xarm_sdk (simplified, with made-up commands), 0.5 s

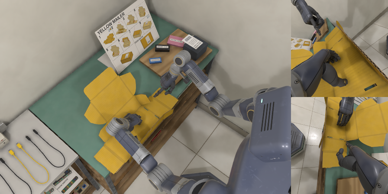R 522 -270 876, -17 -27 -95, 49 81 -32, 0, tips 39 83 86, 20 145 95, 5 40 64, -10 38 59, -21 38 54. L 562 18 797, 9 -1 -100, 3 100 -1, 72, tips 14 -2 124, 20 -88 125, 4 -89 125, -13 -90 122, -27 -91 108. Base. Camera 148 424 2039, 33 -41 -85, -78 -63 0
right.set_servo_cartesian([522.4, -269.5, 876.3, -161.2, -0.2, 148.5])
right.set_gripper_position(0)
right.move_thumb(39.0, 82.9, 85.6)
right.move_index(19.5, 145.3, 94.7)
right.move_middle(5.3, 39.8, 64.2)
right.move_ring(-9.6, 37.9, 59.1)
right.move_little(-21.3, 38.2, 54.3)
left.set_servo_cartesian([561.6, 18.4, 796.6, -179.5, 4.9, 178.3])
left.set_gripper_position(635)
left.move_thumb(14.0, -1.8, 123.8)
left.move_index(20.5, -88.4, 124.6)
left.move_middle(4.2, -88.8, 125.1)
left.move_ring(-12.7, -90.2, 121.6)
left.move_little(-27.3, -91.5, 108.4)
base.move(0.0, 0.0, 0.0)

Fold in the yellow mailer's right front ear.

right.set_servo_cartesian([439.2, -308.4, 878.8, -162.3, 0.2, 166.5])
right.move_thumb(39.0, 82.8, 85.8)
right.move_index(26.5, 145.3, 94.7)
right.move_middle(5.4, 39.8, 64.2)
right.move_ring(-10.1, 37.5, 58.7)
right.move_little(-21.0, 37.7, 54.7)
left.set_servo_cartesian([557.1, 19.9, 782.3, -180.2, 4.3, 178.0])
left.set_gripper_position(600)
left.move_thumb(15.1, -6.1, 125.0)
left.move_index(21.0, -88.2, 125.3)
left.move_ring(-12.7, -90.9, 121.6)
left.move_little(-27.2, -91.6, 108.8)
base.move(-0.2, 0.1, 0.0)
